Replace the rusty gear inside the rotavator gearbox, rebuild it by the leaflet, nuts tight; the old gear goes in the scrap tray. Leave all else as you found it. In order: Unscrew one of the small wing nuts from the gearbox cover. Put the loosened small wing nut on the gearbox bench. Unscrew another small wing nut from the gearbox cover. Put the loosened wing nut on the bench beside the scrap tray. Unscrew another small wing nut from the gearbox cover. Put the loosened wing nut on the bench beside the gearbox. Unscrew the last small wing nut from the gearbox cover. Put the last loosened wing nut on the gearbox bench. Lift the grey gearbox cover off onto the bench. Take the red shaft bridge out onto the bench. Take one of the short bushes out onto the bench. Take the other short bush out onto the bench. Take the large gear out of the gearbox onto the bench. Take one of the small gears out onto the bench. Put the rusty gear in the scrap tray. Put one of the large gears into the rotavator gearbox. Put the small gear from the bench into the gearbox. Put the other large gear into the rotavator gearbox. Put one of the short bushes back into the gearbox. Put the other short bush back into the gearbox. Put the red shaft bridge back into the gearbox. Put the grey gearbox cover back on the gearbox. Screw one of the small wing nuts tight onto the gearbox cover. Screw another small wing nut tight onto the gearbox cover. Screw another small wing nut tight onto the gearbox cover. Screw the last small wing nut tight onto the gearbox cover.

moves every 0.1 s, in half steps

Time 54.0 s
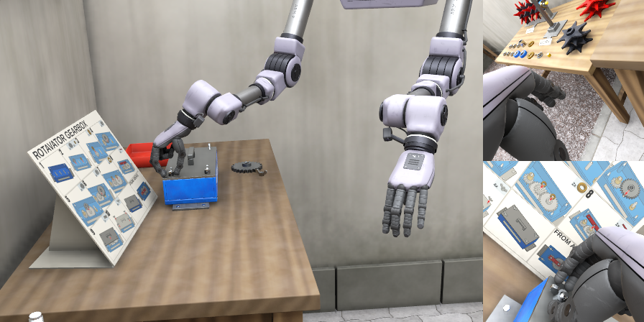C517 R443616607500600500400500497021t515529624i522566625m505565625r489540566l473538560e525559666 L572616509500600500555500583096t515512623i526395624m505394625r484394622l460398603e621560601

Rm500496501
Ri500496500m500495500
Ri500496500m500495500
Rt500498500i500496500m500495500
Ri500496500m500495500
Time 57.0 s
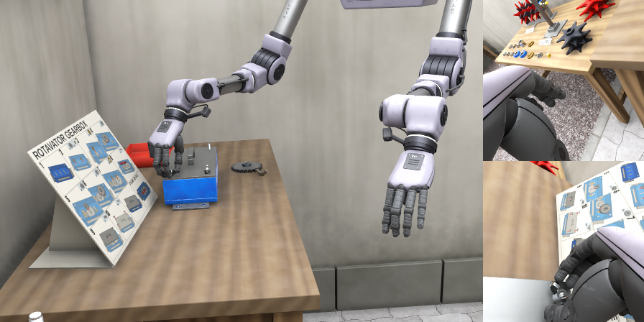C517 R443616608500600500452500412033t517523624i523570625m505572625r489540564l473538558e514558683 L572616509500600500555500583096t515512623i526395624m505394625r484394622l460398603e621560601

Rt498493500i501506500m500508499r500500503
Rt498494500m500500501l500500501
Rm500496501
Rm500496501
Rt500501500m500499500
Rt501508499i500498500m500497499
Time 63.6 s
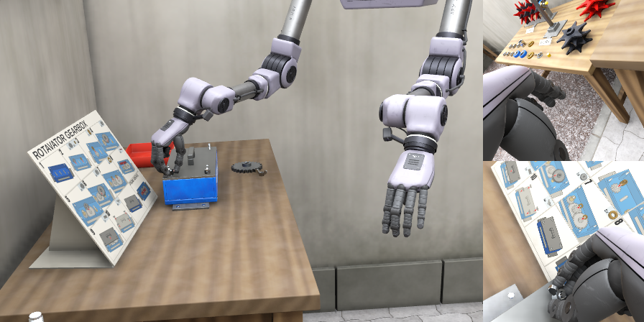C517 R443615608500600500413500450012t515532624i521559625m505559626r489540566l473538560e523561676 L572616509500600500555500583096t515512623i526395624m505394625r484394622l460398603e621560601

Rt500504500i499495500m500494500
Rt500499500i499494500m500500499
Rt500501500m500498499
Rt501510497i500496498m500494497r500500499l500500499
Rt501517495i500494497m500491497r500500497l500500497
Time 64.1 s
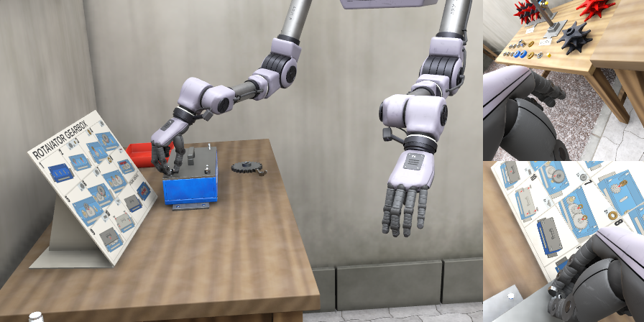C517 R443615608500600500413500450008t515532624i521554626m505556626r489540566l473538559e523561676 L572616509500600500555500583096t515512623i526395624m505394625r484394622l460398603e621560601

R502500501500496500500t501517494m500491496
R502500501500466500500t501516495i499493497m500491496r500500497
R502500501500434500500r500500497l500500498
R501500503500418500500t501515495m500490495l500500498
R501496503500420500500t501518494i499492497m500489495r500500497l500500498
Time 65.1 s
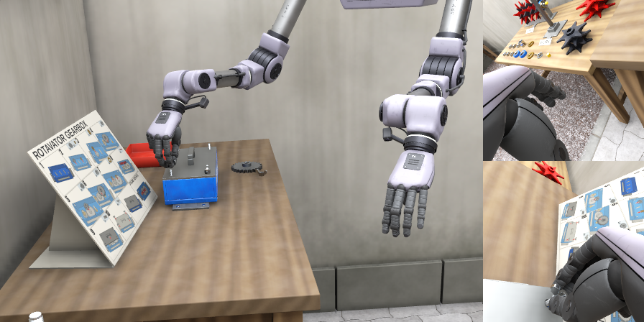C517 R443609608500600500459500409005t516535624i521554625m505557626r488541557l473539552e512557685 L572616509500600500555500583096t515512623i526395624m505394625r484394622l460398603e621560601

R500494500r500501499
Rl500501499
Rr500502499l500501499
R499500502
R495500518t500513496i500495498m500491496
R491500540500504500500t500512496i500496498
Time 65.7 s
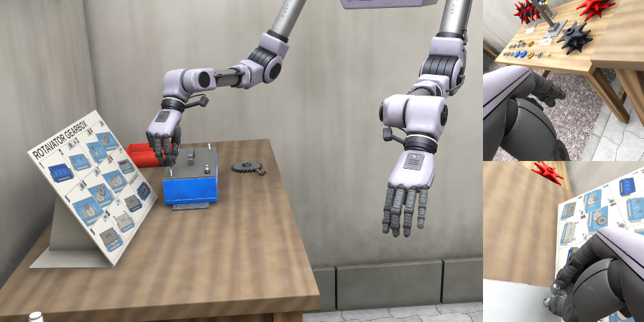C517 R443609609500600500459500409006t515534624i521554625m505556626r488543556l472540550e512557686 L572616509500600500555500583096t515512623i526395624m505394625r484394622l460398603e621560601

R485500567500506500500t500511497
R481500588500508500500i500496499m500492496
R476500606500508500500t500510497
R475500615500510500500
R474500617500512500500
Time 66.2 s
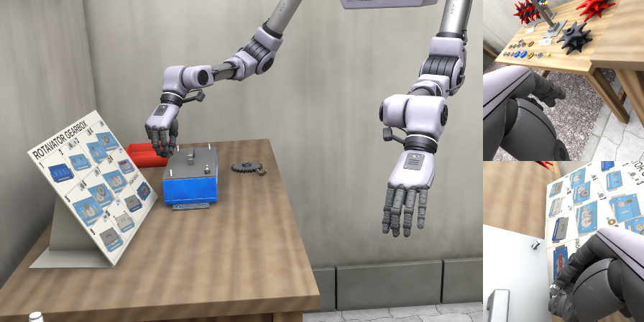C517 R438609633500600500452500412006t515534624i521554625m505556626r488543556l472540550e507551711 L572616509500600500555500583096t515512623i526395624m505394625r484394622l460398603e621560601

R475500615500516500500i500497499
R474500617501520498500
R474502617501520498500
R474504617500520500500
R475510612500522500500
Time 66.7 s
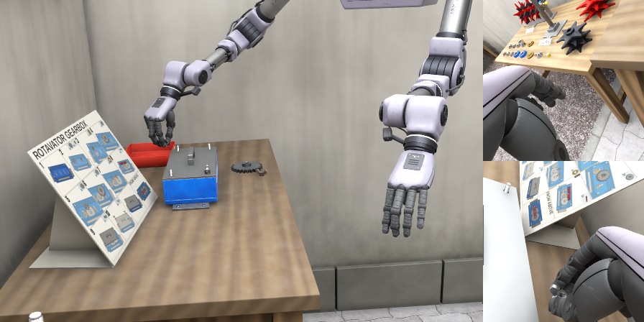C517 R431609664500600500438500422006t515534624i521554625m505556626r488543556l472540550e501532737 L572616509500600500555500583096t515512623i526395624m505394625r484394622l460398603e621560601

R476530606500522500500
R479552591500518500500
R489578557500514500500
R495596523500510500500t500512496i500496498
R502592501t500514496i500495498m500491496
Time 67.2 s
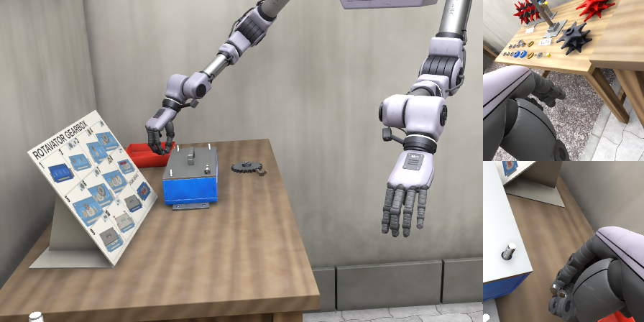C517 R427625684501600499426500432006t515534624i521554625m505556626r488543556l472540550e505536737 L572616510500600500555500583096t515512623i526395624m505394625r484394622l460398603e621560601

R502570497
R498546499502500501500t500514495
R499530497m500490495
R501514498t500512497i500496499m500491496
Rt500509497i500497499m500492496
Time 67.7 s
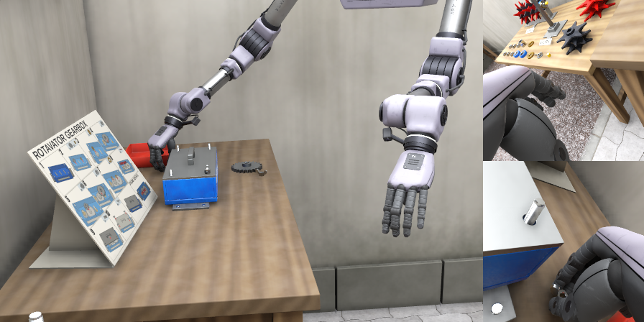C517 R427636684500600500426500433006t515534624i521554625m505556626r488543556l472540550e507544727 L572616509500600500555500583096t515512623i526395624m505394625r484394622l460398603e621560601

Rt500510497m500493497
R500502500
hold
hold
Rt500509498m500494498
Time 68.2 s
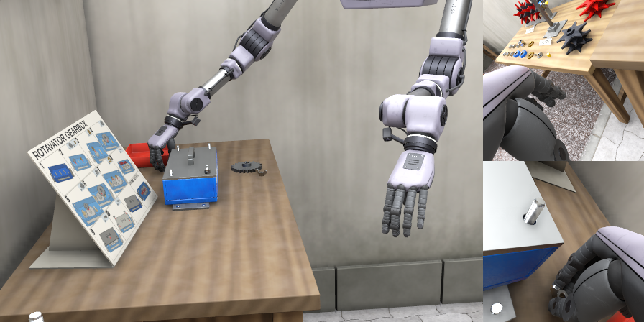C517 R427636684500600500426500433006t515533624i521554625m505556626r488543556l472540550e507544727 L572616509500600500555500583096t515512623i526395624m505394625r484394622l460398603e621560601

Rt500503499i500499499m500498499
Rt500499500i500501500m500501500
hold
Rt500499500i500501500m500501500
Ri500501500m500501500
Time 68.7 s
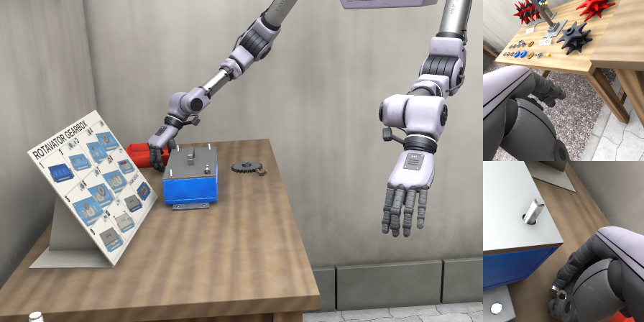C517 R427636684500600500426500433010t515532624i521555625m505557626r488543556l472540550e507544727 L572616509500600500555500583096t515512623i526395624m505394625r484394622l460398603e621560601

Rt500497500i500503500m500504500
Rt500493500i501510500m500510500r500499503l500499503
Rt500488499i501513500m500514499r500498506l500499504
Rt500486499i501512500m500515499r500497507l500499504
Rt500488499m500509499r500498506l500499505
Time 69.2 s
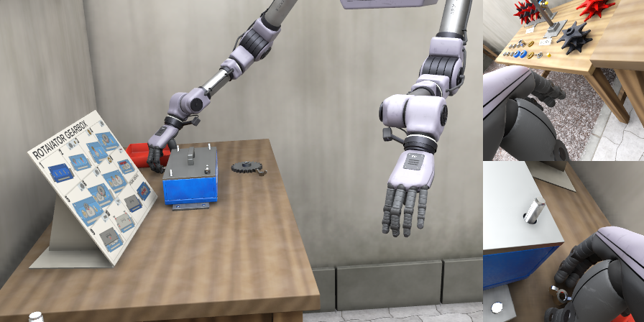C517 R427637684500600500426500433036t515519624i522568625m505573625r489540562l473539555e507544727 L572616509500600500555500583096t515512623i526395624m505394625r484394622l460398603e621560601

Rt500497501i500505501m500501501r500499504l500499504
Rt500504501m500497501r500500503l500499504
R500498500t500507501i500503501
R500496500t500504500i500501500m500499500
R500480500i500501500
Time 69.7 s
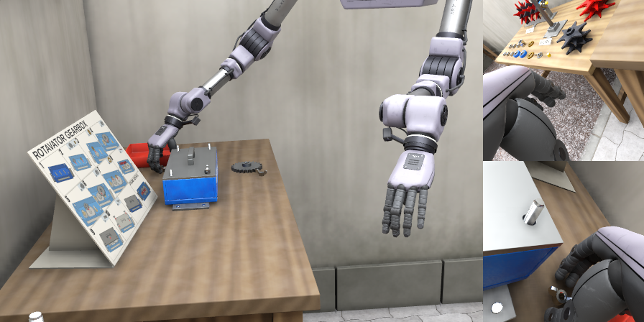C517 R427636684500600500426500433035t515522624i523572626m505572625r489540566l473538559e507544727 L572616509500600500555500583096t515512623i526395624m505394625r484394622l460398603e621560601

R500458500500502500500
R499426502500504500500
R501402498500506500500
R509392479500508500500
R524398456500510500500
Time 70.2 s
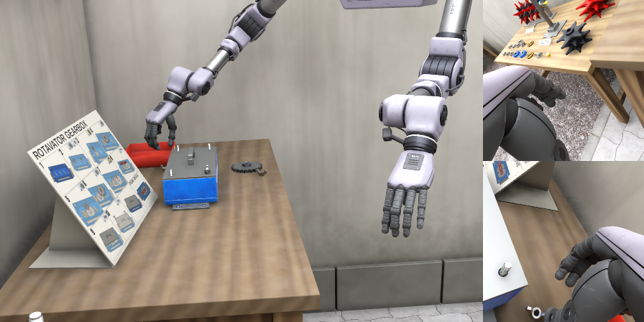C517 R428613681500600501423500437035t515522624i523572626m505572625r489540566l473538559e503529742 L572616510500600500555500583096t515512623i526395624m505394625r484394622l460398603e621560601

R542426425498514499500
R552460405498516499500
R560484389498518499500
R561496387500516500500
R561500387500516500500
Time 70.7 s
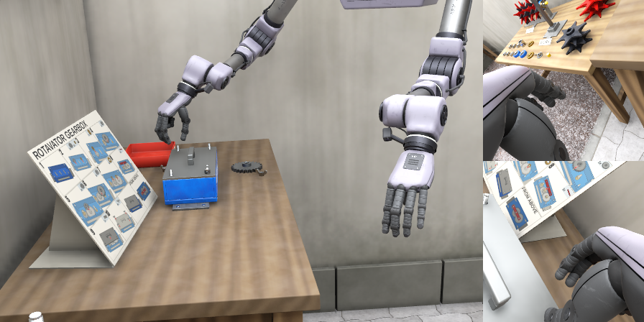C517 R441605658500600500415500448035t515522624i523572626m505572625r489540566l473538559e511542735 L572616509500600500555500583096t515512623i526395624m505394625r484394622l460398603e621560601

R558500392500514500500
R559502390500514500500
R560504389500516500500
R560508389500512500500
R558512392500506500500
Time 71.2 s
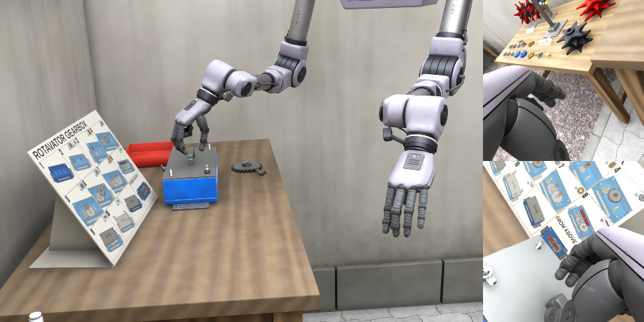C517 R458606625500600500408500460035t515522624i523572626m505572625r489540566l473538559e533564700 L573616509500600500555500583096t515512623i526395624m505394625r484394622l460398603e621560601

R553514403500504500500
R545514415500504500500
R532510440
R521506461500502500500
R510504485
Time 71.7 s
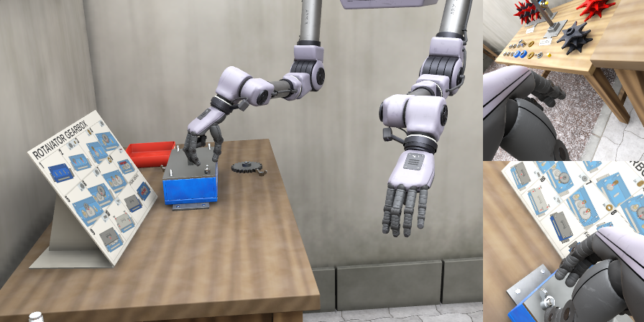C517 R468609608500600500407500463035t515522624i523572626m505572625r489540566l473538559e545566678 L572616509500600500555500583096t515512623i526395624m505394625r484394622l460398603e621560601

hold
hold
R500500500
R500502500i500499500
R500516500t500501500m500499500
R499530502i500497500m500498500
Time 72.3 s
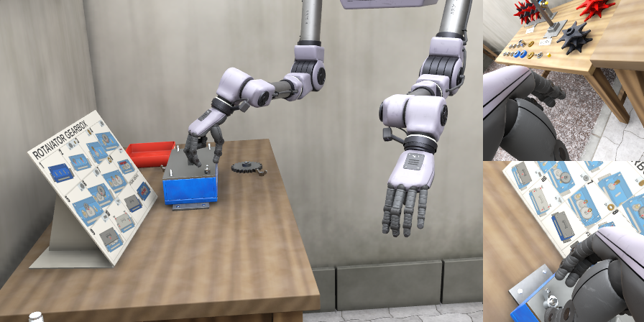C517 R468610608500600500407500463035t515522624i523571626m505572625r489540566l473538559e545566678 L572616509500600500555500583096t515512623i526395624m505394625r484394622l460398603e621560601

R500532500t500504499i500497499m500498499
R500526500t501518496i499491498m500492497r500500498l500500498
R500514500t500502500i500497500m500497500r500500501l500500501
Rt500501501i500497501m500497501r500500501l500500501
R500500500t499493502i500498501m500498502r500500501l500500501
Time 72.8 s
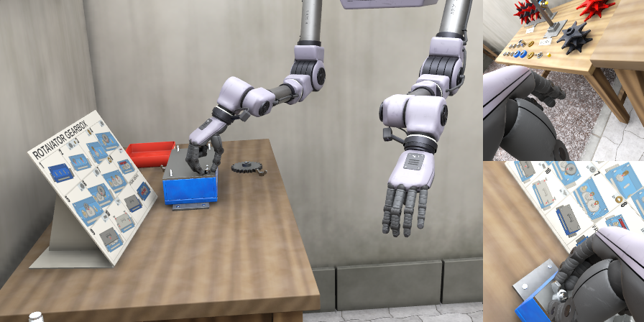C517 R468615608500600500407500463022t515529624i522565625m505567625r489540566l473538560e545566678 L572616509500600500555500583096t515512623i526395624m505394625r484394622l460398603e621560601

Ri500496501m500496501
Rt500497500i499495500m500495500
Ri499494500m500494500
Ri499493499m500494500
Ri499493500m500495500
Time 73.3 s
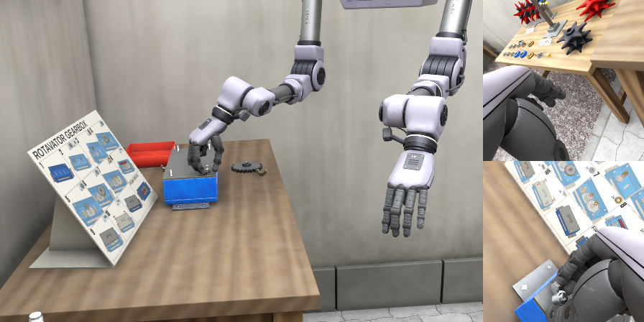C517 R468615608500600500407500463020t515525624i522559626m505560626r489540566l473538560e545566678 L572616509500600500555500583096t515512623i526395624m505394625r484394622l460398603e621560601

Rm500494499
Rt501511498i499494497m500494497r500500499
Rt503530490i499485492m500487492r500500497l500500498
Rt505544478i498477487m500479486
Rt506543475i498474486m500478485r500500497l500500497
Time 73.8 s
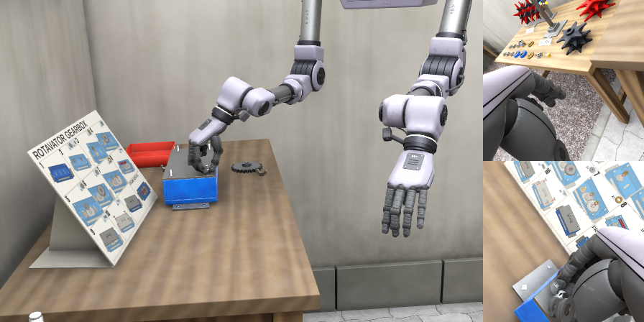C517 R468616608500600500407500463005t517535622i521553624m505556624r489540564l473538558e545566678 L572616509500600500555500583096t515512623i526395624m505394625r484394622l460398603e621560601

R502500501500494500500t505541476i498474487m500475484r500500497
R503500502500462500500t504540476i498475487m500474484l500500498
R505500503501426498500r500500497l500500498
R504500505501408498500i498477487l500500498
R503500507500412500500t503533484i499482491m500480489
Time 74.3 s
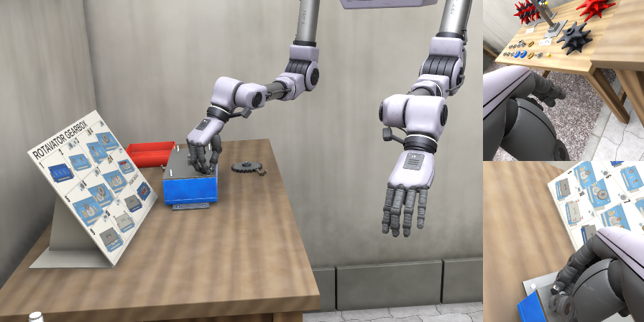C517 R468616608500600500431500427003t517535622i521551624m505555625r489540560l473538555e540566685 L572616509500600500555500583096t515512623i526395624m505394625r484394622l460398603e621560601

R501500506498442499500t501512496i500494498m500493497r500500501l500500501
R500500504500478500500t500500499i500501500m500501500
Rt500499500
Ri500500499m500501499
Rt499500500i500500499
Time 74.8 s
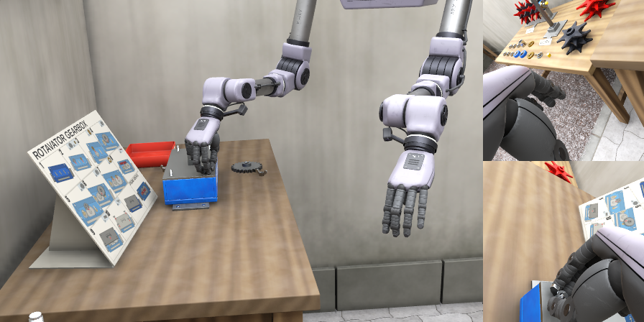C517 R468615608500600500453500412008t517533623i521555625m505558625r489540561l473538556e534565689 L572616509500600500555500583096t515512623i526395624m505394625r484394622l460398603e621560601

Rt499498500i500502500m500502500
Rt499493500i501508500m500508500r500500502l500500501
Rt498488501i501516500m500513500r500500504l500500502
Rt499488501i502521499m500513500r500500504l500500503
Rt499491501i501514500m500509500r500500503
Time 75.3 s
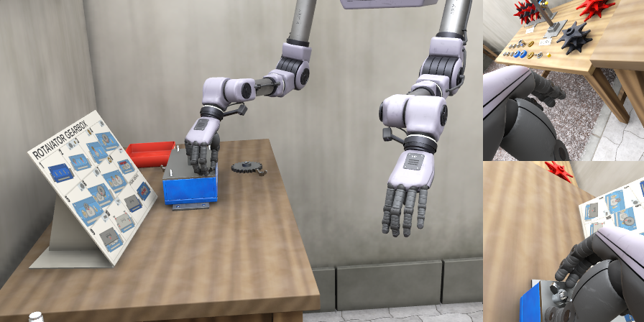C517 R468616609500600500453500412036t515521624i523573624m505572625r489540564l473538558e534565689 L572616509500600500555500583096t515512623i526395624m505394625r484394622l460398603e621560601

Rt500497501i500505501r500500502l500500502
Ri500499501
hold
Rt500502500
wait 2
R471500500500504500500
R446500499500506500500
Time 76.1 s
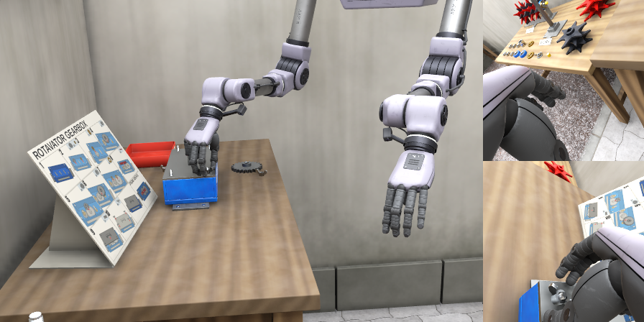C517 R467615609500600500452500412039t515520624i523574625m505574625r489540566l473538559e532565689 L573616509500600500555500583096t515512623i526395624m505394625r484394622l460398603e621560601

R445498481500508500500
R466498461498508499500
R493498448498508499500
R517498452499508502500
R540498468501508503500
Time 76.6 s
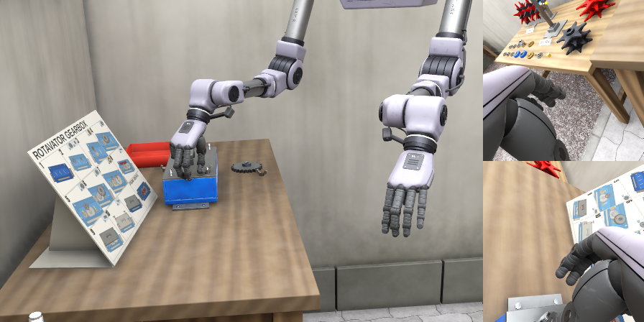C517 R459615601501600500446500416042t514518624i523574625m505574625r489540566l473538559e529563678 L572616509500600500555500583096t515512623i526395624m505394625r484394622l460398603e621560601

R551500490500508500500t502504500
R550502518500508500500t503503500
R537504543500508500500t503500500
R512504555500510500500t502497500
R482502553500508500500t501495500
